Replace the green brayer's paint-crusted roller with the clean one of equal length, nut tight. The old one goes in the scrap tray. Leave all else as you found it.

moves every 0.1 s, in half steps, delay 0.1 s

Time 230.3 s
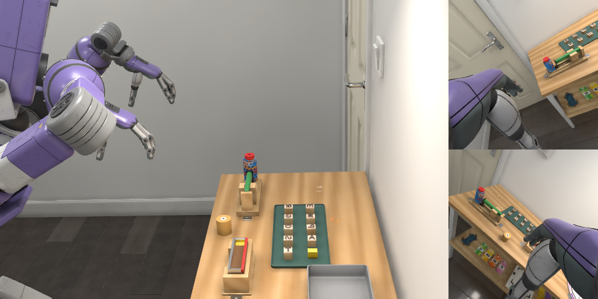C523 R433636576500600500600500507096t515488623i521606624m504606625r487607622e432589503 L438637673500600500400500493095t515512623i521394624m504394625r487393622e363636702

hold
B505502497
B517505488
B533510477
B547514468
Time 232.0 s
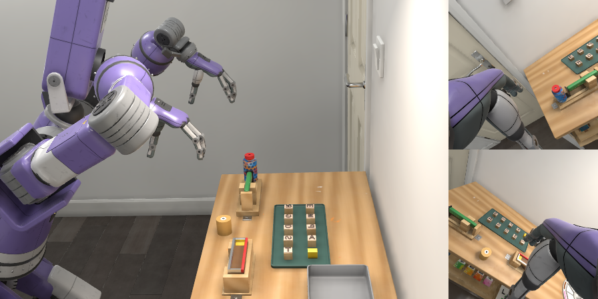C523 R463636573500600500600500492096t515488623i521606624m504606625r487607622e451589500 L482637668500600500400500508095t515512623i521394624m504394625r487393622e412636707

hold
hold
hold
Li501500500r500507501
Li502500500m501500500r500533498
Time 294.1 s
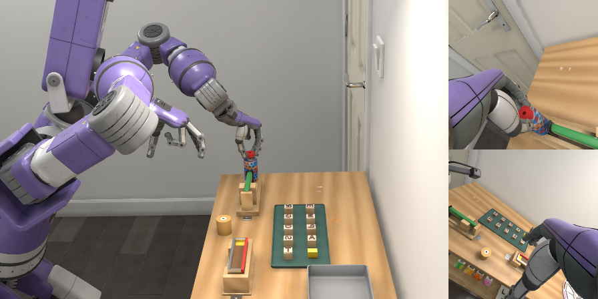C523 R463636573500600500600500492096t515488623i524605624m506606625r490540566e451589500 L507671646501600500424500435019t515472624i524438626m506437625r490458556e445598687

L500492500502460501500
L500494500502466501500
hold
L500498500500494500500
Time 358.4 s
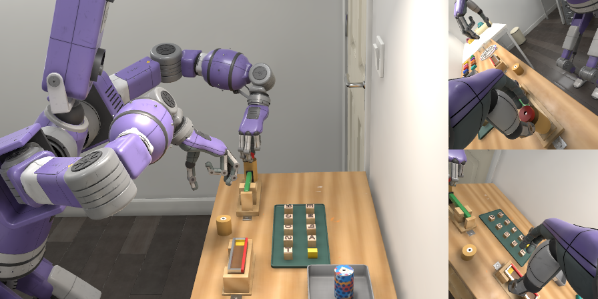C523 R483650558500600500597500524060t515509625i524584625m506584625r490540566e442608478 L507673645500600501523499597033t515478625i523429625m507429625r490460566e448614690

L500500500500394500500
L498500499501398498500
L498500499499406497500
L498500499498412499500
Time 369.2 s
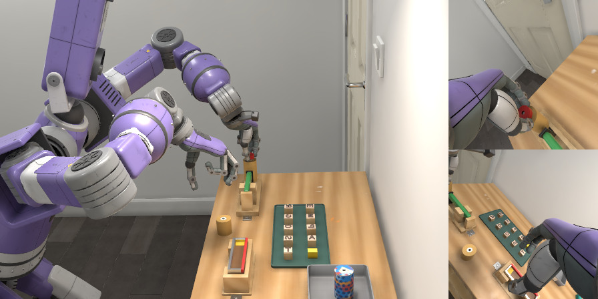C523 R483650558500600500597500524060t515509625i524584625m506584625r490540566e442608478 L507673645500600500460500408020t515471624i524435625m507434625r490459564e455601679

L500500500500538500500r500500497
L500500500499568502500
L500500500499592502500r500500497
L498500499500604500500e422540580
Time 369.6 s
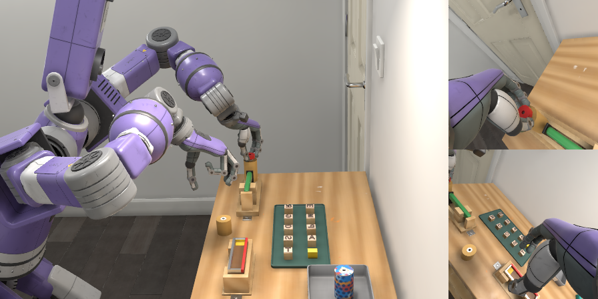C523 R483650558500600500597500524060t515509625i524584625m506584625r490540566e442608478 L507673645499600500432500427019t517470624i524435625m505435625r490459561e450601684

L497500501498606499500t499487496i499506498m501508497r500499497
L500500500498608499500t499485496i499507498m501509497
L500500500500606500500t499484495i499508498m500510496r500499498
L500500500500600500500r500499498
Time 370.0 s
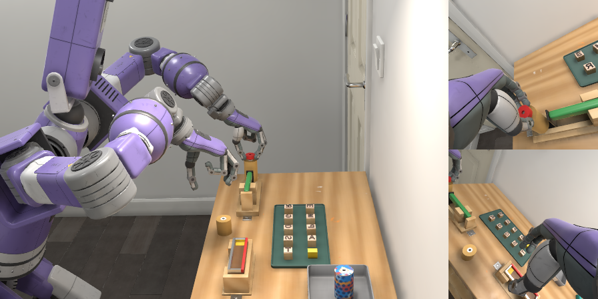C523 R483649558500600500597500524060t515509625i524584625m506584625r490540566e442608478 L507673645500600500400500493019t517470624i524435625m506435626r490458557e434610698

L501500498498594499500
L501500498498588499500r500499499
L501500498500586500500
L501500498500586500500e519510494
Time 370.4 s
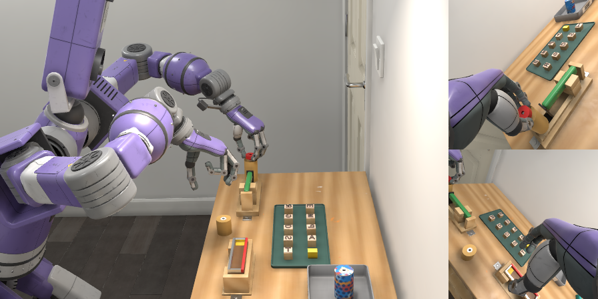C523 R483649558500600500597500524060t515509625i524584625m506584625r490540566e442608478 L507673646499600500416500555018t516470624i524437625m505435625r490457556e427615702

L501500498500592500500
L499502497500600500500e551506476
L499500497500606500500
L499500497498610499500
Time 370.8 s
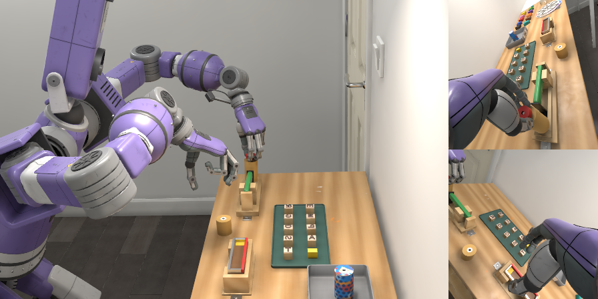C523 R483650558500600500597500524060t515509625i524584625m506584625r490540566e442608478 L507673646500600501467499594018t516470624i524437625m505436625r490457556e434616700

L499500496500610500500
L498500495500608500500
L498500495501596503500t498482495i498505498m501508497
L498500495501576503500
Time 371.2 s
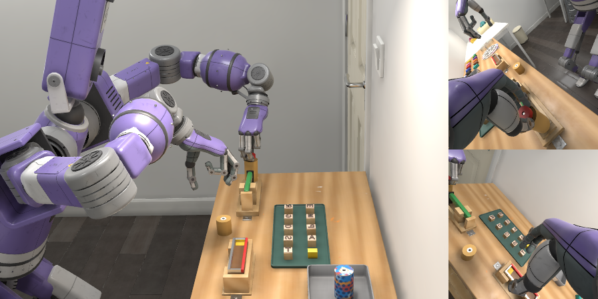C523 R483649558500600500597500524060t515509625i524584625m506584625r490540566e442608478 L507673646501600499540500592018t517471624i524438625m505437625r490457556e449615690

L498500495502546501500
hold
Lt497481494i499504499m500506498
hold
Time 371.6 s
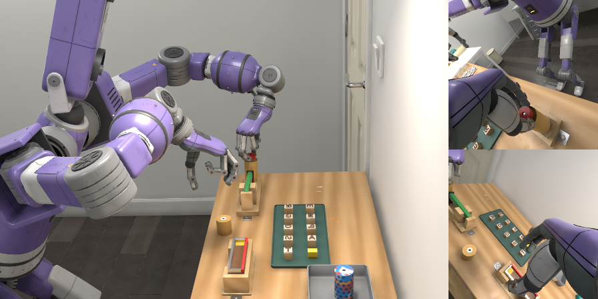C523 R483649558500600500597500524060t515509625i524584625m506584625r490540566e442608478 L507673646501600499563500578019t517472625i523437624m506437625r490457556e457615683

L498500495501502503500t497479493i499505499
L498500495501510503500t499470488i499510497m500511495
L498500495502522501500t499468487i498511496m500512494
L498500495502534501500t499468487i498512496m500513494
L498500495502544501500
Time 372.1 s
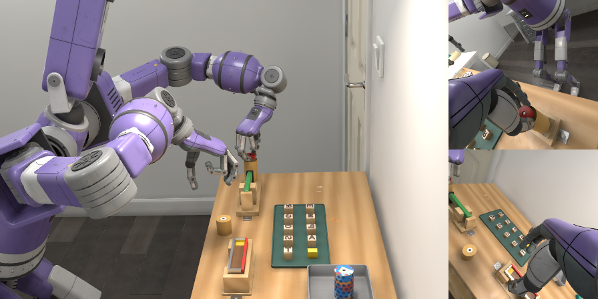C523 R483649558500600500597500524060t515509625i524584625m506584625r490540566e442608478 L507673646500600500570500572018t517470624i524438624m506437625r490457556e458615681

L498500495502548501500t498468487
L498500495502550501500
L498500495502550501500
L499500496502550501500
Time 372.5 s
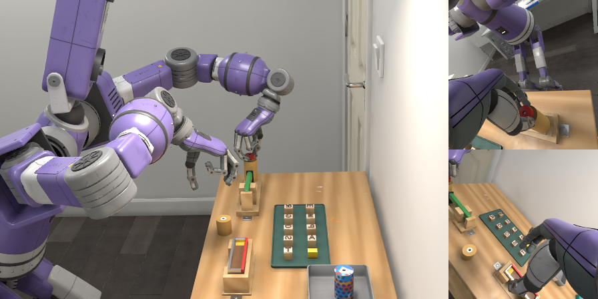C523 R483650558500600500597500524060t515509625i524584625m506584625r490540566e442608478 L507673646500600500589500546017t519470624i524437625m506437625r490457556e462615676

L499500497502550501500t495469487
L499500497502548501500
L499500497502546501500
L499500497502540501500t491470487i498514495m500512495
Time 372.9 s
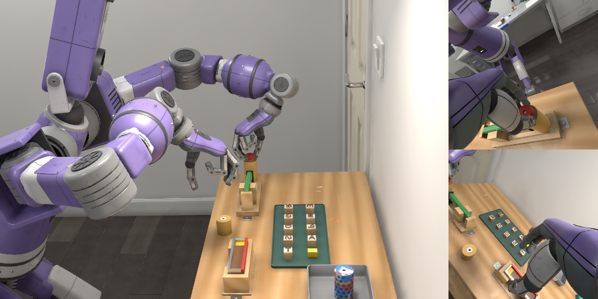C523 R483649558500600500597500524060t515509625i524584625m506584625r490540566e442608478 L507673645500600499599500516017t521469624i524436625m506437625r490457556e466614671

L498500499502526501500
hold
Lt489471487
hold
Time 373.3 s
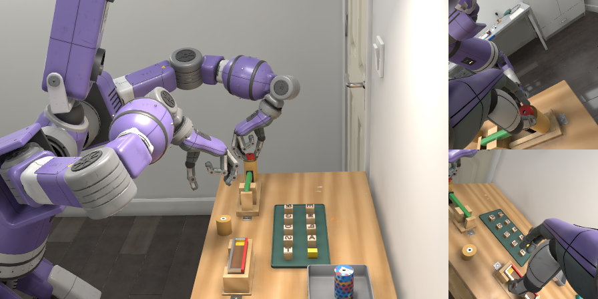C523 R483649558500600500597500524060t515509625i524584625m506584625r490540566e442608478 L507673645500600499600500502016t522469624i524436625m506437625r490457556e467614669

L499500497503504499500t488471487
L499500497503512499500
L499500497502522501500t487471487
L499500497502530501500
L499500497502532501500t486471487
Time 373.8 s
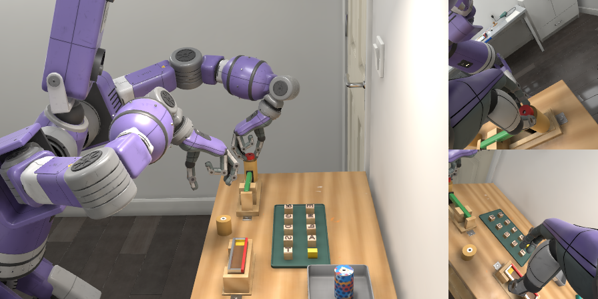C523 R483649558500600500597500524060t515509625i524584625m506584625r490540566e442608478 L507673646500600499600500495016t521469624i524436625m506437625r490457556e467614668

L499500497502526501500
hold
hold
Lt490475490i499512496m500510496
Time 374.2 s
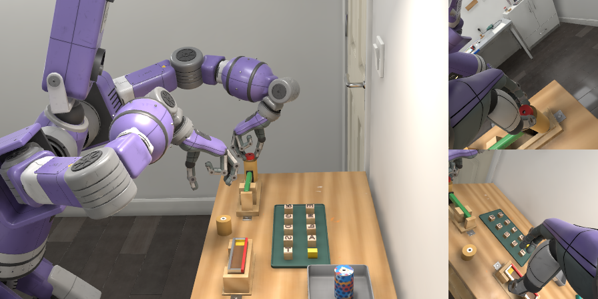C523 R483649558500600500597500524060t515509625i524584625m506584625r490540566e442608478 L507673646499600499598500480016t521468624i524436625m506437625r490457556e467613667

Lt494489497i500505499m500504499
Lt500501500i500499500m500499500
hold
L498500499t498502500i499498500m500498500
Lt498502500i500498500m500498500
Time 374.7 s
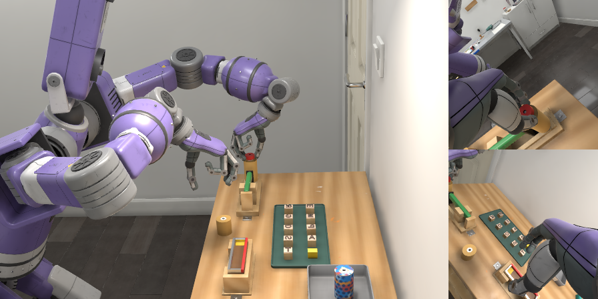C523 R483649558500600500597500524060t515509625i524584625m506584625r490540566e442608478 L507673645499600499598500480019t524470624i524434625m506436625r490457556e467613667

Lt497505500i500496500m500495500
Lt494512500i500490500m500490500r500502505
Lt493517500i500485500m500485500r500501505
Lt495518500i500482500m500483500r500500506
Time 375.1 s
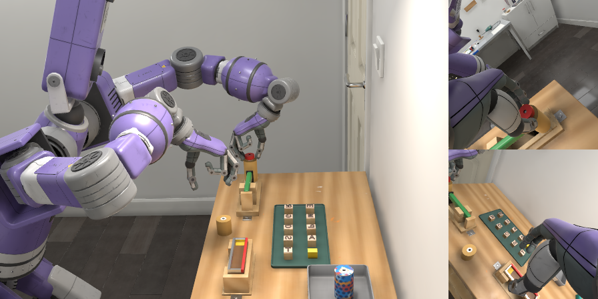C523 R483650558500600500597500524060t515509625i524584625m506584625r490540566e442608478 L507673645499600500598500479030t521476624i524429625m506431625r490458557e467613667

Lt497515500i500485500m500485500r500501506
Li500493500
Lt499504500m500495500
Lr500500502
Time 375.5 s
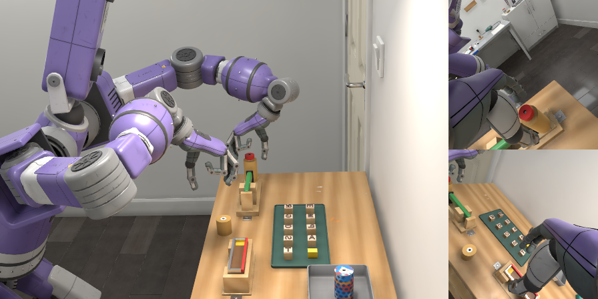C523 R483650558500600500597500524060t515509625i524584625m506584625r490540566e442608478 L507673645499600500598501479068t515495624i524410625m506412625r490459564e467613667

Lr500500501
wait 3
L500498500
L499480502
L497456503e491470501
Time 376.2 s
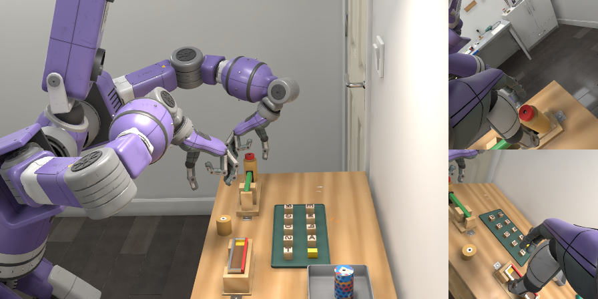C523 R483650558500600500597500524060t515509625i524584625m506584625r490540566e442608478 L507673645499600500598501479070t515496624i524411625m506411625r490460566e467613667

L491432512e482444502
L484420520e474424501
L477420528e463422508
L473426533e461426507
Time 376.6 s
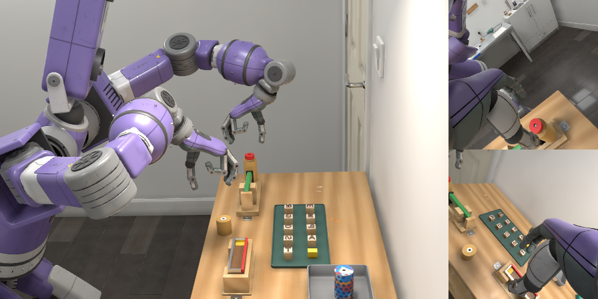C523 R483649558500600500597500524060t515509625i524584625m506584625r490540566e442608478 L504659648500600500598500479070t515496624i524411625m506411625r490460566e464603667

L476438532500500500500e464438504
L477444528e465446502
L481456523e472458500
L485466518e477466498
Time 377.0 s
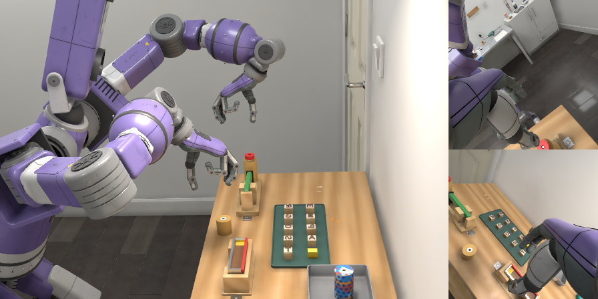C523 R483650558500600500597500524060t515509625i524584625m506584625r490540566e442608478 L499647654500600500598500479070t515496624i524411625m506411625r490460566e457590669

L491482512e489480496
hold
hold
hold
hold
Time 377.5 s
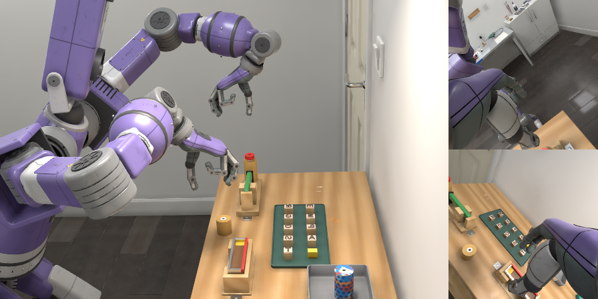C523 R483650558500600500597500524060t515509625i524584625m506584625r490540566e442608478 L497643656500600500598500479070t515496624i524411625m506411625r490460566e454585668

hold
hold
hold
L500498500
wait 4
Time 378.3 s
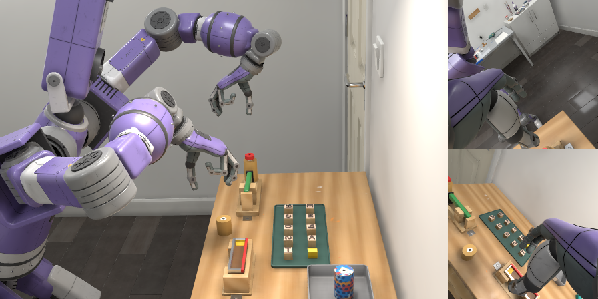C523 R483649558500600500597500524060t515509625i524584625m506584625r490540566e442608478 L497643656500600500598500479070t515496624i524411625m506411625r490460566e454585668

hold
hold
hold
hold
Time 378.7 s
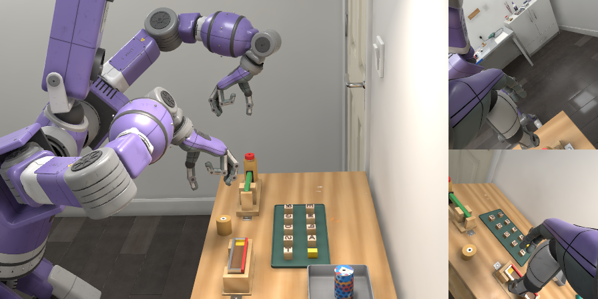C523 R483650558500600500597500524060t515509625i524584625m506584625r490540566e442608478 L497643656500600500598500479070t515496624i524411625m506411625r490460566e454585668

done
